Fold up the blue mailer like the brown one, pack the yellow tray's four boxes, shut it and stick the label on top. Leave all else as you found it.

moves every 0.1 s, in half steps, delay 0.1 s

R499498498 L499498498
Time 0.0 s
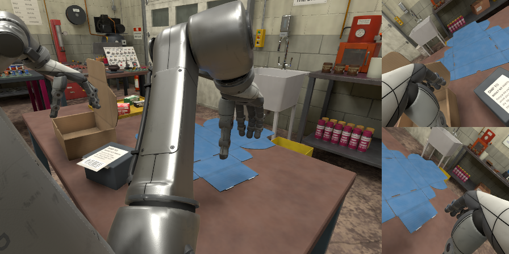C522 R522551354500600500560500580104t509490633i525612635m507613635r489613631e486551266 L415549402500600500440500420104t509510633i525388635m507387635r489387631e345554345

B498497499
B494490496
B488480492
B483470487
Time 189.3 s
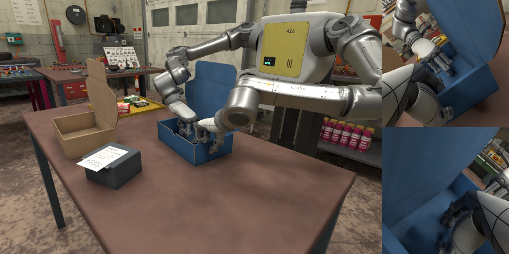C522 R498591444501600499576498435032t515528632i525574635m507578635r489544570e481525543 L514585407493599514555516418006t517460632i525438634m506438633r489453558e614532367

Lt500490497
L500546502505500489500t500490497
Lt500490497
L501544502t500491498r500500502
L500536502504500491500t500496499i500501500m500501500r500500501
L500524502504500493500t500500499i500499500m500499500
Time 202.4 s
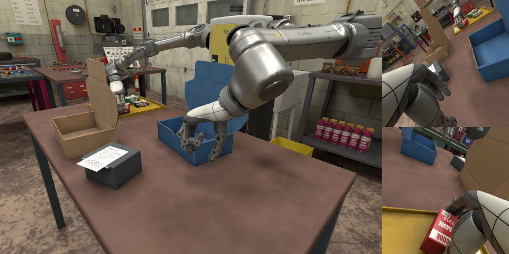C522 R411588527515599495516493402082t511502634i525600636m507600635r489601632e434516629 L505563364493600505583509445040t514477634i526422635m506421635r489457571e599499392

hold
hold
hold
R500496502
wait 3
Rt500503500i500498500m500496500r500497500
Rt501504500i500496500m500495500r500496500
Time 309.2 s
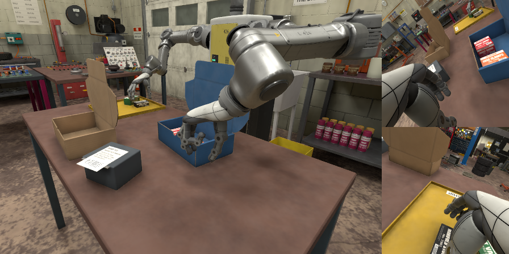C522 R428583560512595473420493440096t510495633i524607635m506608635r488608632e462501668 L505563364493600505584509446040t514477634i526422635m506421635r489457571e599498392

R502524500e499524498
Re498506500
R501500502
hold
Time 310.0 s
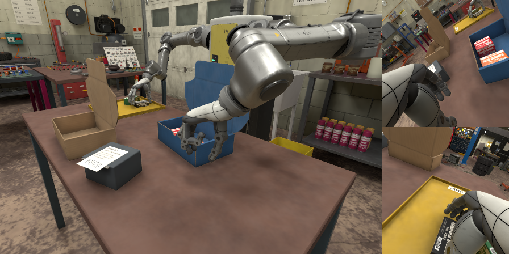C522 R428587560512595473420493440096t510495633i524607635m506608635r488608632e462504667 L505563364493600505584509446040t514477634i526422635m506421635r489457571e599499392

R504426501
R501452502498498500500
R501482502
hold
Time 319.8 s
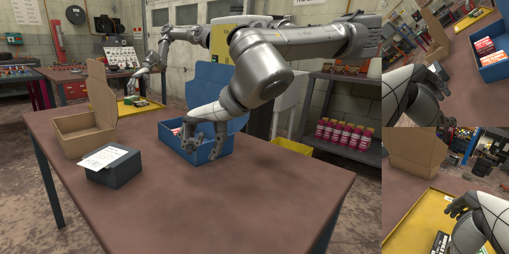C522 R428573560512595473420493440096t510495633i524607635m506608635r488608632e463492668 L506563364493600505584509446040t514477634i526422635m506421635r489457571e599499392

hold
hold
hold
R501516502
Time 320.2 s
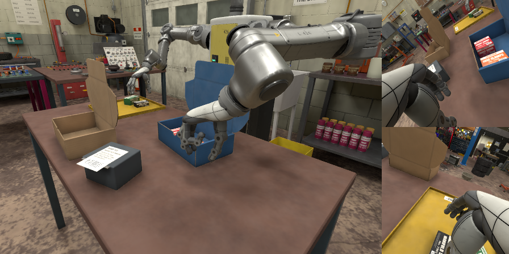C522 R428573560513595473420493440096t510495633i524607635m506608635r488608632e463492668 L505563364493600505584509446040t514477634i526422635m506421635r489457571e599499392

R501536502
R500554502
R500562502
R501558502
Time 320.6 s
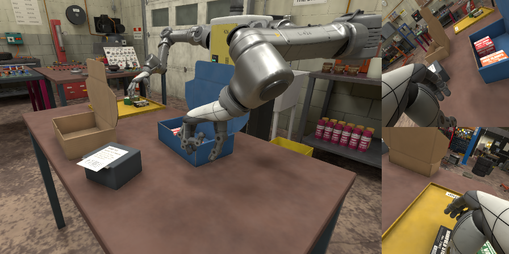C522 R428581560513595473420493440096t510495633i524607635m506608635r488608632e462497668 L505563364493600505584509446040t514477634i526422635m506421635r489457571e599499392

R503546503
R502526500
hold
hold
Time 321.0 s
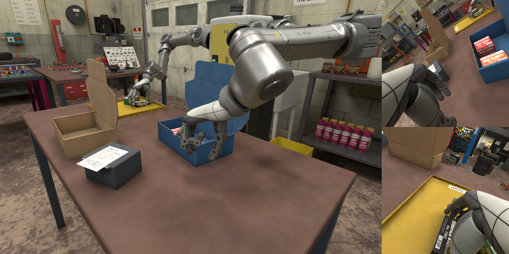C522 R428589560513595473420493440096t510495633i524607635m506608635r488608632e462506667 L505563364493600505584509446040t514477634i526422635m506421635r489457571e599499392

R501498502
R501492502
R501466502
R501438502
R502422500
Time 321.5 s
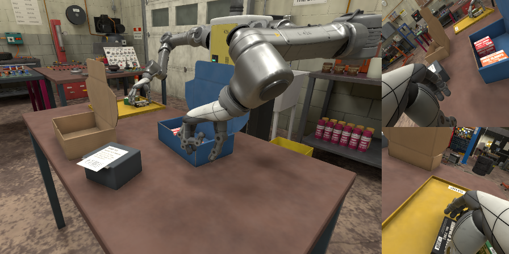C522 R428587560513595473420493440096t510495633i524607635m506608635r488608632e462504667 L505563364493600505584509446040t514477634i526422635m506421635r489457571e599499392

R502424500e501430502
R501452502
R501482502
hold
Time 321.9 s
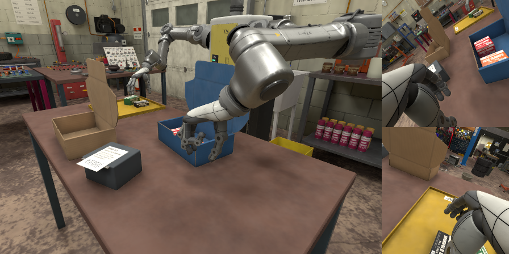C522 R428573560512595473420493440096t510495633i524607635m506608635r488608632e462491668 L506563364493600505584509446040t514477634i526422635m506421635r489457571e599498392

hold
R501518502
R501536502
R500554502
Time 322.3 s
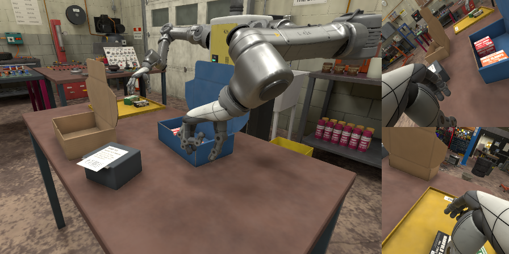C522 R428574560513595473420493440096t510495633i524607635m506608635r488608632e462492668 L505563364493600505584509446040t514477634i526422635m506421635r489457571e599498392

R500562502500500502500
R500558502
R501546502
R502526500
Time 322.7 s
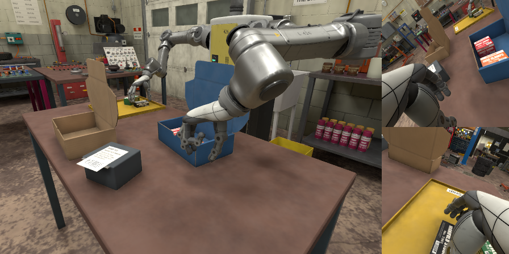C522 R428586560512595473420493440096t510495633i524607635m506608635r488608632e461503667 L505563364493600505584509446040t514477634i526422635m506421635r489457571e599498392

hold
hold
hold
R501466502
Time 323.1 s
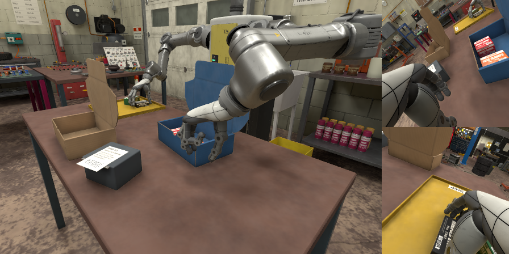C522 R428589560512595473420493440096t510495633i524607635m506608635r488608632e461506667 L505563364493600505584509446040t514477634i526422635m506421635r489457571e599498392

R501434502
R501418502
R502424500
R502452500
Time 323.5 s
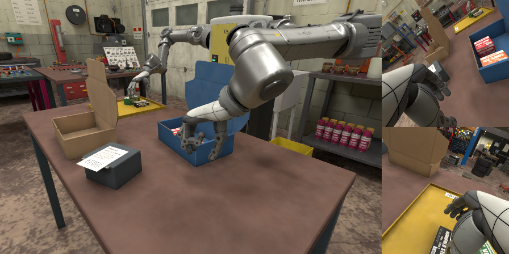C522 R428577560512595473420493440096t510495633i524607635m506608635r488608632e462497668 L505563364493600505584509446040t514477634i526422635m506421635r489457571e599498392

hold
hold
hold
R501516502t500499500
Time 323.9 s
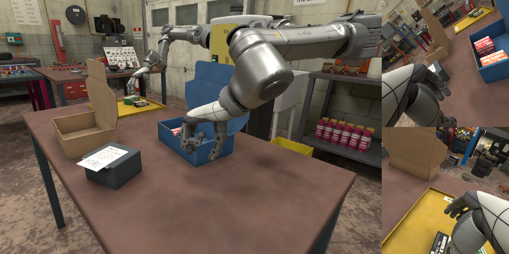C522 R428573560512595473420493440096t510495633i524607635m506608635r488608632e463492668 L505563364493600505584509446040t514477634i526422635m506421635r489457571e599499392

R501536502i500501500r500501500
R501554502
R501562502e491546494
R501558502e493544494
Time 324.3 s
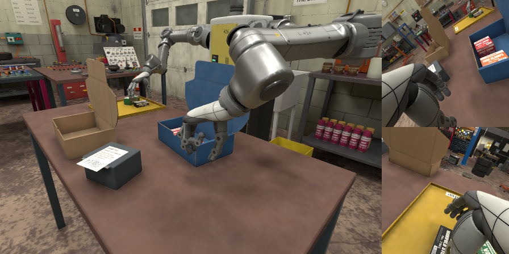C522 R428581560512595473420493440097t509494633i525608635m506608635r488608632e462498668 L505563364493600505584509446040t514477634i526422635m506421635r489457571e599498392

R501546502
R501526502
hold
hold
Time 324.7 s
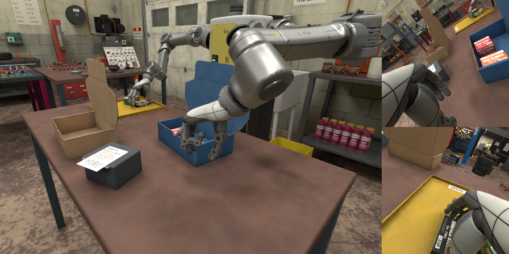C522 R428590560512595473420493440097t509494633i525608635m506608635r488608632e461506667 L505563364493600505584509446040t514477634i526422635m506421635r489457571e599498392

hold
R501466502
R501434502
R502420500
R502426500
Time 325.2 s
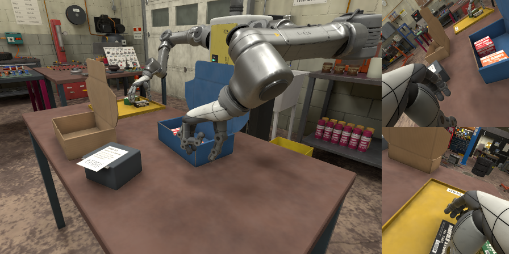C522 R428583560512595473420493440097t509494633i525608635m506608635r488608632e462500668 L505563364493600505584509446040t514477634i526422635m506421635r489457571e599498392

R502452500
R501480502
hold
hold
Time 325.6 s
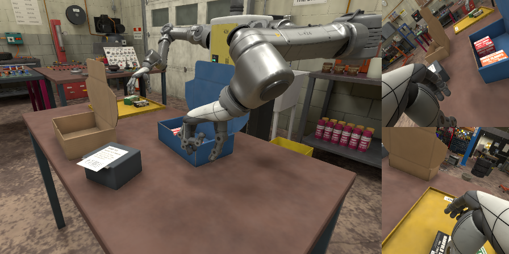C522 R428573560512595473420493440097t509494633i525608635m506608635r488608632e463492668 L506563364493600505584509446040t514477634i526422635m506421635r489457571e599498392

R500518500
R502536500
R501554502499500498500
R501562502
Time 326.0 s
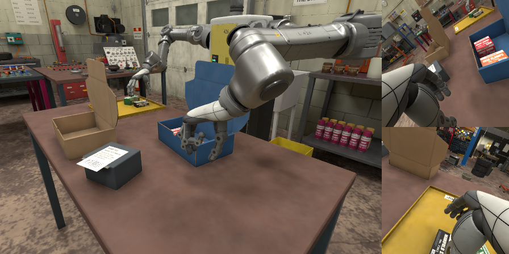C522 R428576560512595473420493440097t509494633i525608635m506608635r488608632e462495668 L505563364493600505584509446040t514477634i526422635m506421635r489457571e599498392

R501560502500500500500
R501546502
R502526500
hold
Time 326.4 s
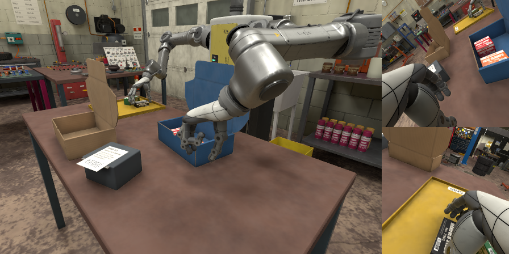C522 R428588560513595473420493440097t509494633i525608635m506608635r488608632e462505667 L505563364493600505584509446040t514477634i526422635m506421635r489457571e599498392

hold
hold
R501466502
R501434502e496438501
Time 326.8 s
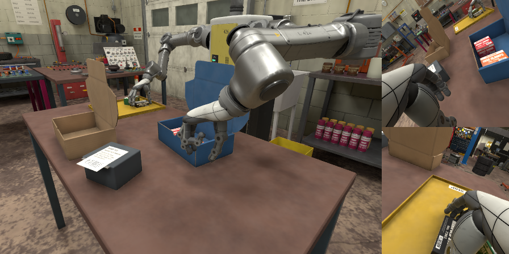C522 R428589560512595473420493440097t509494633i525608635m506608635r488608632e462506667 L505563364493600505584509446040t514477634i526422635m506421635r489457571e599498392

R501418502
R501424502
R501452502
hold
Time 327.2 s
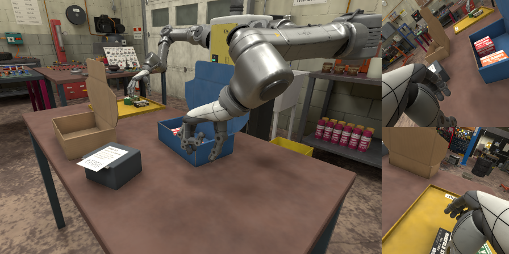C522 R428575560512595473420493440097t509494633i525608635m506608635r488608632e462493668 L505563364493600505584509446040t514477634i526422635m506421635r489457571e599498392

hold
hold
hold
hold
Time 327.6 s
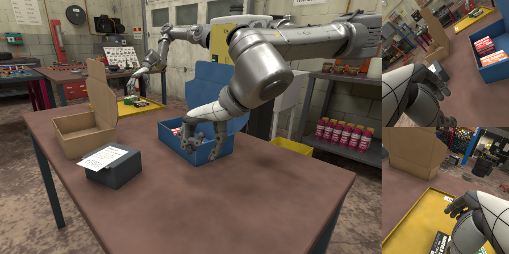C522 R428573560513595473420493440097t509494633i525608635m506608635r488608632e462491668 L505563364493600505584509446040t514477634i526422635m506421635r489457571e599498392

R502516500
R502536500
R501554502
R501562502
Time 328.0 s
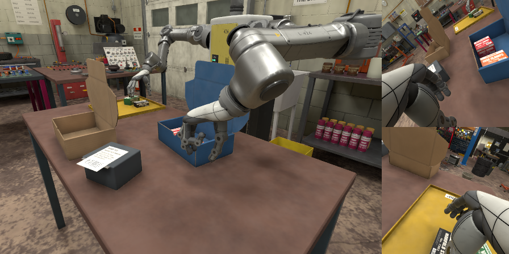C522 R428578560512595473420493440097t509494633i525608635m506608635r488608632e462495668 L505563364493600505584509446040t514477634i526422635m506421635r489457571e599498392

R501558502
R502544500
R502524500
hold
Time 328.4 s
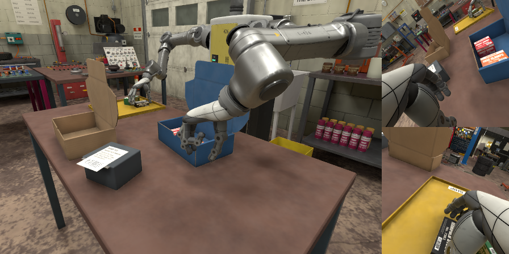C522 R428589560513595472420493440097t509494633i525608635m506608635r488608632e461505667 L505563364493600505584509446040t514477634i526422635m506421635r489457571e599498392

hold
R500498502
R500494502
R501466502
R501436502
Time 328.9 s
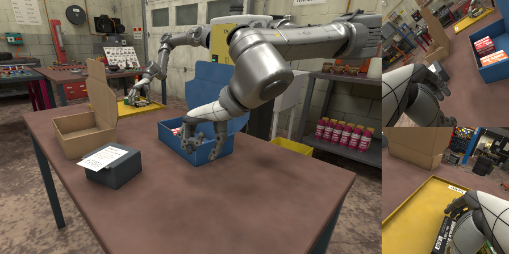C522 R428588560513595472420493440097t509494633i525608635m506608635r488608632e461506667 L505563364493600505584509446040t514477634i526422635m506421635r489457571e599498392

R501422502
R502426500
R502452500
hold
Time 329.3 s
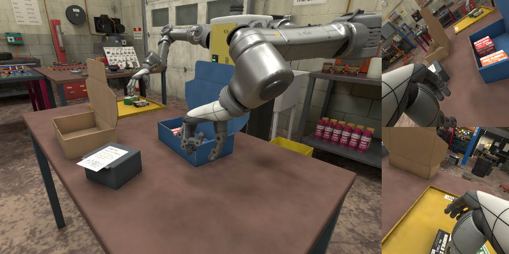C522 R428573560512595472420493440097t509494633i525608635m506608635r488608632e462494668 L505563364493600505584509446040t514477634i526422635m506421635r489457571e599498392

hold
hold
R501498502
R501500502
R501516502
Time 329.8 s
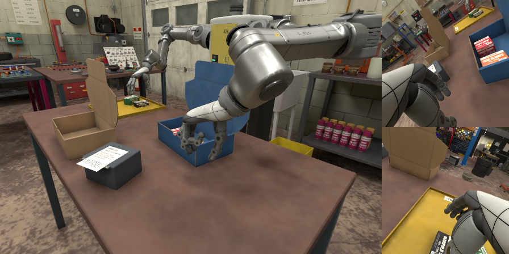C522 R428573560513595473420493440097t509494633i525608635m506608635r488608632e463492668 L505563364493600505584509446040t514477634i526422635m506421635r489457571e599498392

R501536502
R501554502e487540493
R502562500e490548491
R502556500
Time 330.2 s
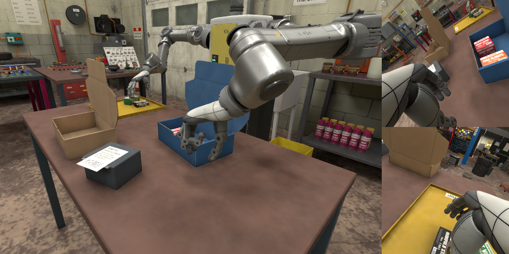C522 R428580560513595473420493440097t509494633i525608635m506608635r488608632e462497668 L505563364493600505584509446040t514477634i526422635m506421635r489457571e599498392

R501546502
R501526502
hold
hold
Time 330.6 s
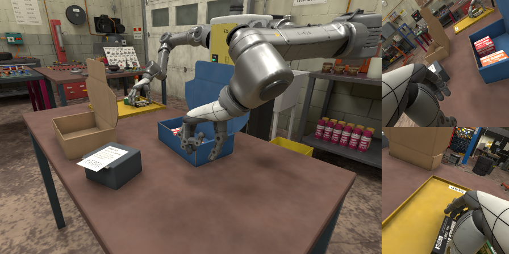C522 R428589560513595472420493440097t509494633i525608635m506608635r488608632e461505667 L505563364493600505584509446040t514477634i526422635m506421635r489457571e599498392

hold
R501466502
R501434502
R501418502
